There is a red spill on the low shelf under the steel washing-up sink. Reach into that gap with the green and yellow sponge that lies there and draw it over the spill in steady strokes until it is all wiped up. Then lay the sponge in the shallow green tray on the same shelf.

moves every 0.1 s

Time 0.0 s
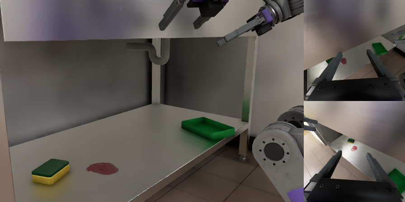C514 R553509470413549491501519598080e637394453 L517499424467547582591495540080e590390376

hold
R505502505500501499500 L498507495499500499500
R514505512499502497500 L494517488498500498500
R521505522499504495500 L488529482497500497500
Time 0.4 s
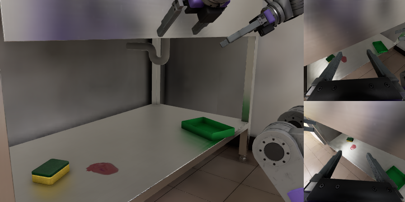C514 R557510474415552492503520598080e638394454 L515504421467549581591494540080e585391376

R527502533499507495500 L482538479496501497500
R530499540500509496500 L476543479496501496500
R531497542500510497500 L472545481496501496500
R532495541500510497500 L471545484496501496500
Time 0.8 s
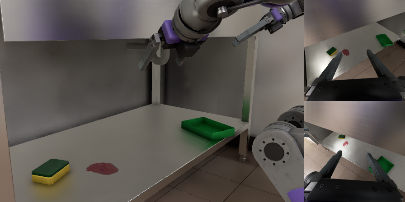C514 R571509491417556503517520596080e643392452 L504522412471555579591492540080e560404375

R533494540500510497500 L470544487496500497500
R534493537501511497500 L468544490496500497500
R533492533501511498500 L468545492496499498500
R530493524501510499500 L468545494497498499500
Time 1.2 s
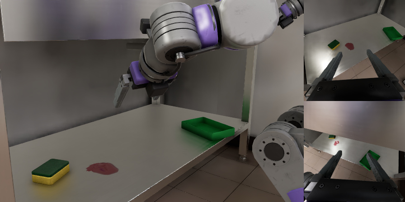C514 R585506506421559515532519593080e647390447 L491542408473560576591490541080e543420372

R525495517501508499500 L468545498497497499500
R516497509501505500500 L467544503497496499500
R507499504 L465542509497495500500
L463539513497494500500
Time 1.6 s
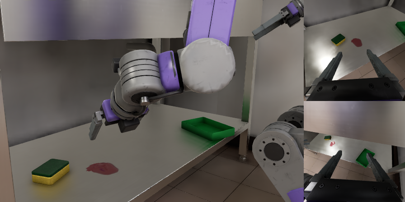C514 R591505509422559521538518591080e648389445 L476561411469562572588491546080e533437373

L462536517496493500500
L460533520496492501500
L460531522496492501500
L460529524496492501500
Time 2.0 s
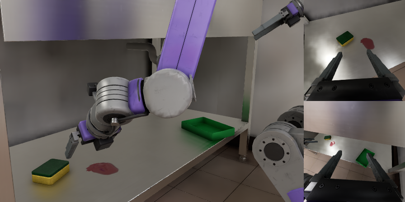C514 R591505509422559521538518591080e648389445 L461574418462566565583494555080e529451379

L459528525496492501500
L460526524496492501500
L463524523496492501500
L469519520497493501500
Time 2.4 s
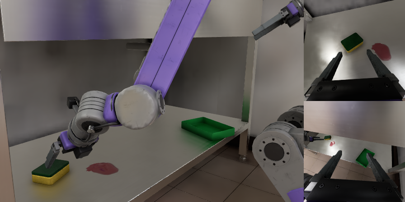C514 R591505509422559521538518591080e648389445 L442587430454569556576498565080e528465386

L476514516498495501500
L485509509499497501500
hold
L499500500
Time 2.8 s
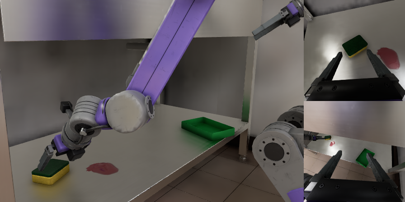C514 R591505509422559521538518591080e648389445 L437590434451569553574500568080e528471388

hold
hold
L498504501499499499500
L495511503498498498500
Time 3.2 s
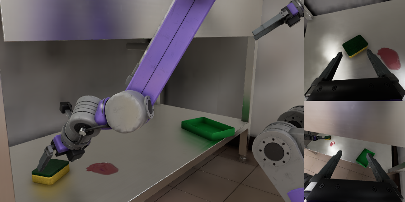C514 R591505509422559521538518591080e648389445 L436591434451570552573500569080e528472388

L492515505497498498500
L492516505497497498500
L493514505498497498500
L495511504498498498460
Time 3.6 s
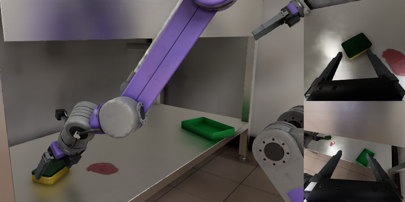C514 R591505509422559521538518591080e648389445 L433597436452573548570500571080e529479389

L497507502499499499460
L499504501500499500460
L499502500500500500460
L500501500500500500490
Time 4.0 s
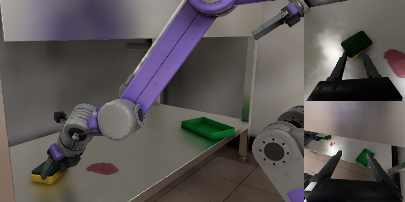C514 R591505509422559521538518591080e648389445 L432599436452574547570500572040e529482390

L500501499500500500490
L500501500500500500490
hold
hold
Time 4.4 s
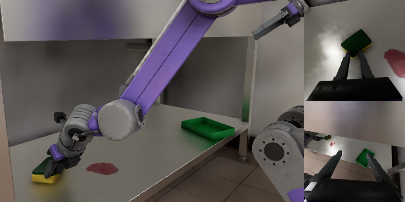C514 R591505509422559521538518591080e648389445 L432599436452574547570500572025e529482390

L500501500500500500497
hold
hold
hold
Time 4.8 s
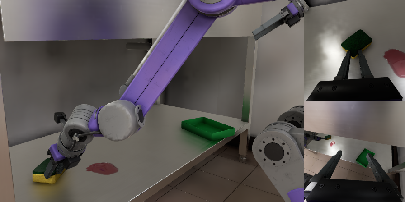C514 R591505509422559521538518591080e648389445 L432599436452574547569500572024e529482390

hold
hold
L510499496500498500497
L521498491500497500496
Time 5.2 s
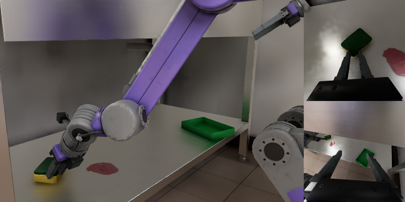C514 R591505509422559521538518591080e648389445 L435599435450574546568500573025e529480390

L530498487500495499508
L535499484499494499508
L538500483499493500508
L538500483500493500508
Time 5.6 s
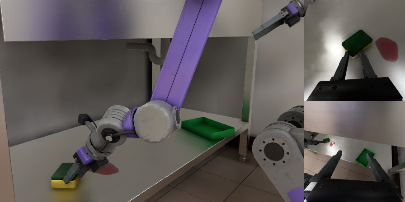C514 R591505509422559521538518591080e648389445 L450598428446574541561500579034e530471392

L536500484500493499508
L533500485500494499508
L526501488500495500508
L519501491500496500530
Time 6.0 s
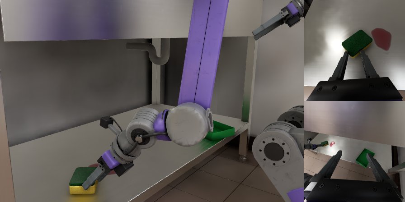C514 R591505509422559521538518591080e648389445 L463598422443574537554500584039e530468393

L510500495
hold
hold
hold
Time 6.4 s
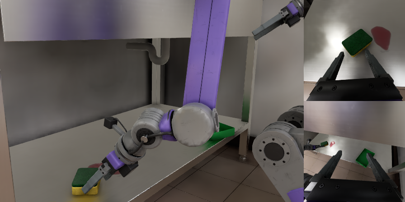C514 R591505509422559521538518591080e648389445 L465598421443574536553500585068e530468394

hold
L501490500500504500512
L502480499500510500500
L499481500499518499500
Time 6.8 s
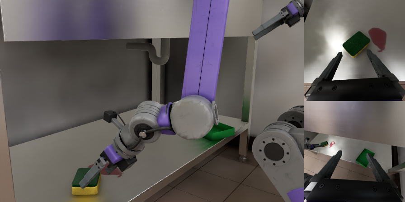C514 R591505509422559521538518591080e648389445 L465593421447574541562500579080e530463392

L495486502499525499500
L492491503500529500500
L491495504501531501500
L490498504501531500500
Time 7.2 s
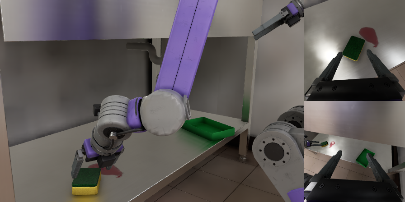C514 R591505509422559521538518591080e648389445 L462590422469575559589500546080e528461384

L490499504501530500500
L492500504501527500500
L494500503500522500500
L497500502500512500500
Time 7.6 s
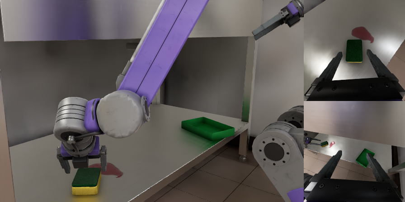C514 R591505509422559521538518591080e648389445 L459590424491574566599500513080e526468379

L499500500
hold
hold
L499506507
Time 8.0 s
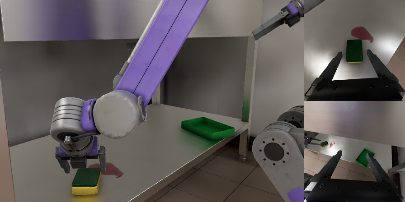C514 R591505509422559521538518591080e648389445 L459590424493574567599500510080e526469379

L498512514
L498516514
L499517510
L499516506
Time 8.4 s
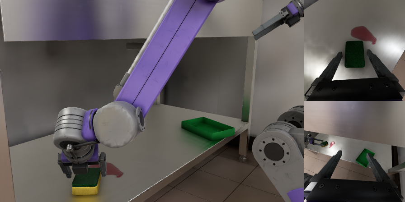C514 R591505509422559521538518591080e648389445 L458597429493574567599500510080e527476381

L499513504500500500467
L500508502
L500503501
hold
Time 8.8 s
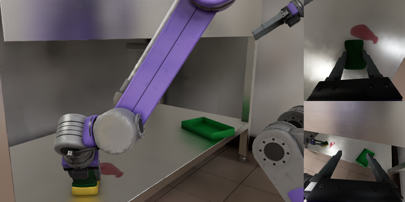C514 R591505509422559521538518591080e648389445 L458599430493574567599500510048e527480381

hold
hold
hold
L498492503500496500500
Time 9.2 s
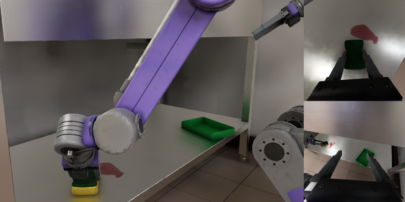C514 R591505509422559521538518591080e648389445 L458599430493574567599500511048e527480381

L496484507500491500500
L494486512500484500497
L491493515500479500496
L490499515500479501508
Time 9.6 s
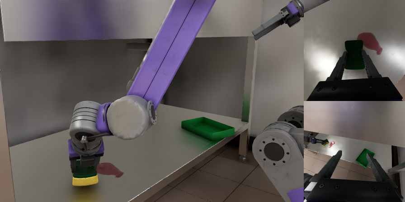C514 R591505509422559521538518591080e648389445 L454594436477574563594499535045e528472386

L492502513500483501497
L496502507500490500500
hold
hold
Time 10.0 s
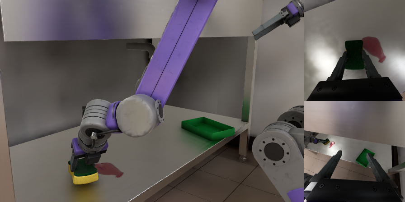C514 R591505509422559521538518591080e648389445 L453595438469574560588500547044e529471389

L500500501
hold
hold
hold
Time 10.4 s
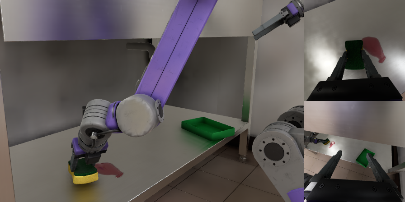C514 R591505509422559521538518591080e648389445 L453595439469574560588500547044e529471389

L506510502
L511518505
L514514511
L516507516
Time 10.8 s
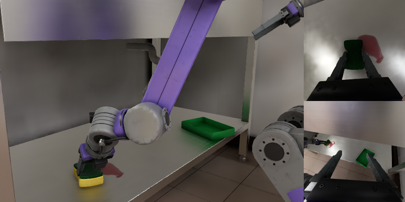C514 R591505509422559521538518591080e648389445 L457600442468574560588500547044e529475391

L518504520
L517503522
L517502523
L518501523
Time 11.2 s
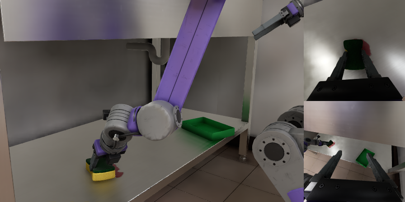C514 R591505509422559521538518591080e648389445 L465600450468574560588500547044e532474397

L518502523
L517502523
L517501523
L517502522
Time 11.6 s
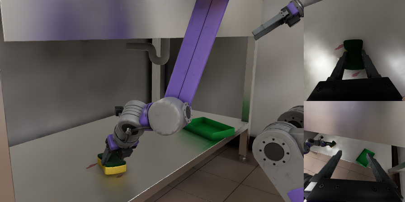C514 R591505509422559521538518591080e648389445 L472600460468574560588500547044e534472402

L514502522
L508501520
L495501515
L483502507
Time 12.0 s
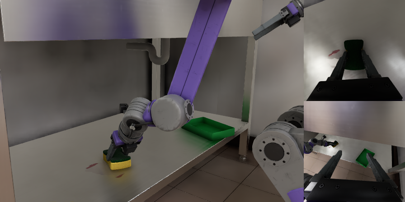C514 R591505509422559521538518591080e648389445 L473600467469574560588500547044e537473406

L478502495
L479501485
L480501479
L482502478
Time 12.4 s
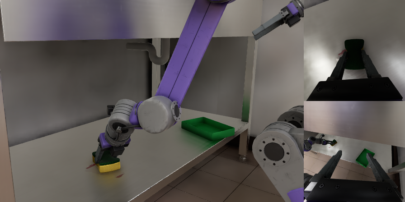C514 R591505509422559521538518591080e648389445 L465600462469574560589500546044e534475402

L482502477
L482501477499500500500
L481501477
L482502478
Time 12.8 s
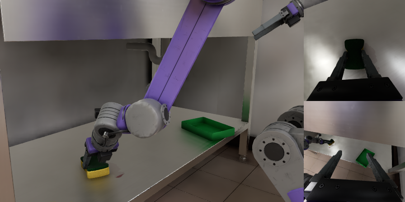C514 R591505509422559521538518591080e648389445 L457600452469574560589500546044e532476397

L484502478
L488501478
L501501481
L514501485
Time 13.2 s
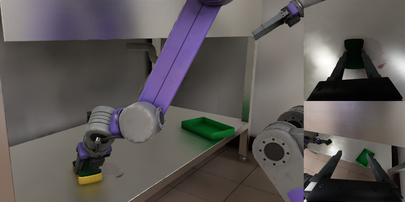C514 R591505509422559521538518591080e648389445 L454600444469574560589500546044e530477392

L522501489
L524502493
L524502501
L523501510
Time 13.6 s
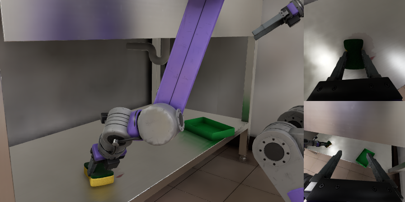C514 R591505509422559521538518591080e648389445 L465600442468574559588500547044e530473393

L521502517
L519502520
L518501522
L517501523
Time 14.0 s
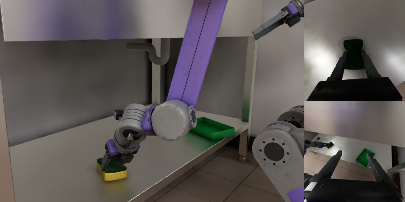C514 R591505509422559521538518591080e648389445 L473600451468574559588500547044e532471399

L517502523
L517502522
L518501522
L518501522
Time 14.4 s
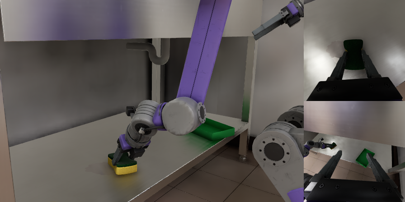C514 R591505509422559521538518591080e648389445 L480600460468574559588500547044e535470404

L518498522
L519493520
L520489520
L521485519
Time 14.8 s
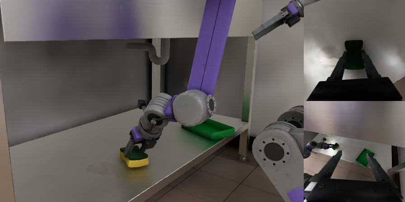C514 R591505509422559521538518591080e648389445 L487597467469574559588500547044e539467410

L521484518
L518486516
L511492510
hold
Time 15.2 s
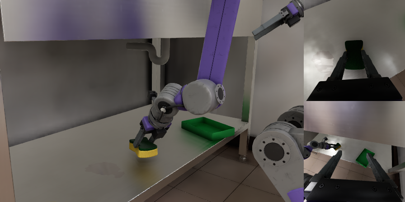C514 R591505509422559521538518591080e648389445 L495592474469574559588500547044e543461414

hold
hold
L487502494
L474504489
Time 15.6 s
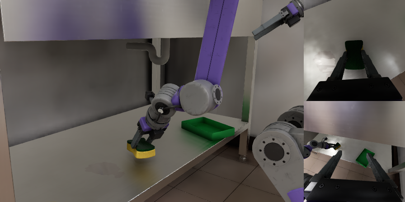C514 R591505509422559521538518591080e648389445 L491592472469574559588500547044e542462414

L465505485
L461506484
L459508483
L461510483
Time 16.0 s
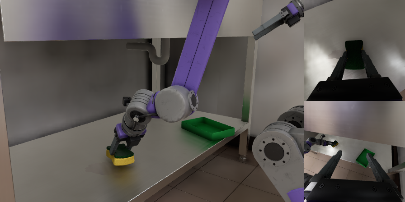C514 R591505509422559521538518591080e648389445 L474596465469574559589500546044e537467407

L466513483
L471514483
L475510481
L477505478
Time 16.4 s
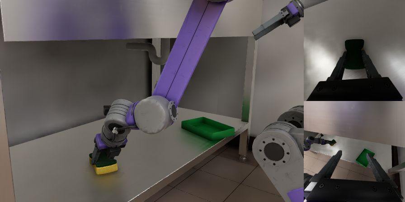C514 R591505509422559521538518591080e648389445 L462600458469574560589500546044e533475401

L479503477
L480503477
L480502477
L482502479
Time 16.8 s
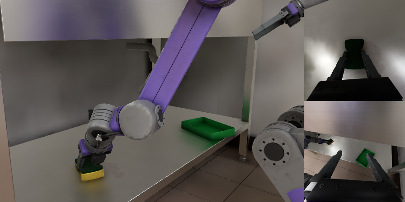C514 R591505509422559521538518591080e648389445 L453600448469574560589500546044e531477394

L487502486
L494502494
L505502505
L513501514
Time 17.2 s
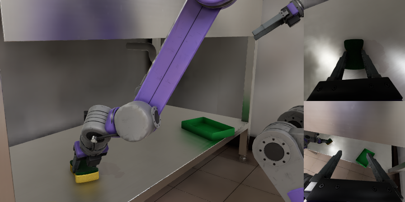C514 R591505509422559521538518591080e648389445 L452600446469574560589500546044e530478393

L518501520
L520502522
L521502523
L520502522
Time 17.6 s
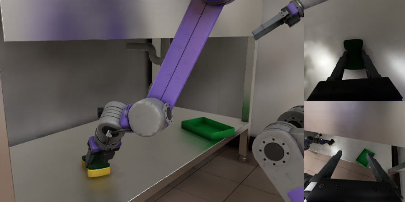C514 R591505509422559521538518591080e648389445 L460600456469574559588500547044e532476398

L520502522
L521501522
L523497519
L525492517
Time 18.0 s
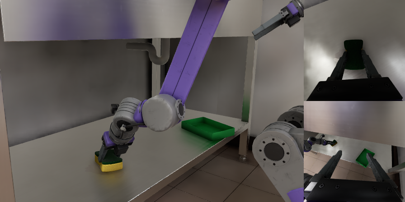C514 R591505509422559521538518591080e648389445 L469599463469574559588500547044e535473403

L526488515
L527485514
L526485512
L523487511
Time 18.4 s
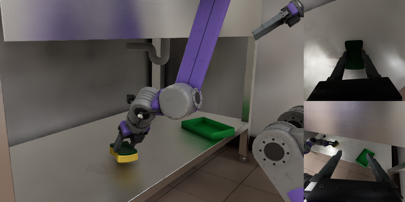C514 R591505509422559521538518591080e648389445 L479594469469574559588500547044e538465409

L514492507
hold
hold
hold
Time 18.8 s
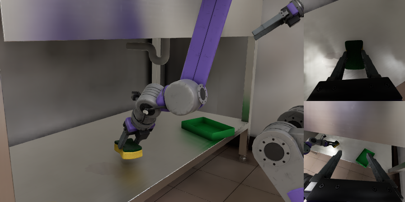C514 R591505509422559521538518591080e648389445 L482592470469574559588500547044e539463410

L510499509500501500500
L521498520500502500500
L531497529500504500500
L537497534500504500500
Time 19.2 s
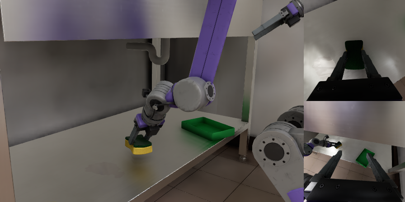C514 R591505509422559521538518591080e648389445 L491591478471574560590500544044e543462414

L539497537500504500500
L540496537500505500500
L540496536500505500500
L540497537500505500500
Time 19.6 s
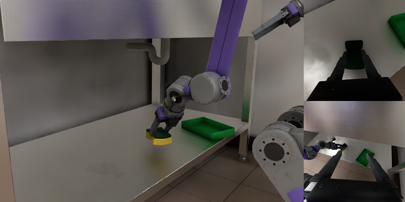C514 R591505509422559521538518591080e648389445 L508590494475574562593500538044e551460423

L540497537500505500500
L539497537500505500500
L539497537501505500500
L540498537501505500500
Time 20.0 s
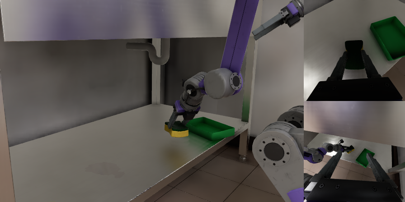C514 R591505509422559521538518591080e648389445 L527588512480574564596500530044e560460431

L540498537500504500500
L540499537500504500500
L540499536500505500500
L539500536500505500500
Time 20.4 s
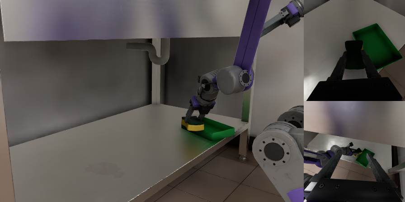C514 R591505509422559521538518591080e648389445 L545588528484574565597500523044e569461437

L537500535500505500500
L534500532500504500500
L528500525501503500500
L521500519501502500500
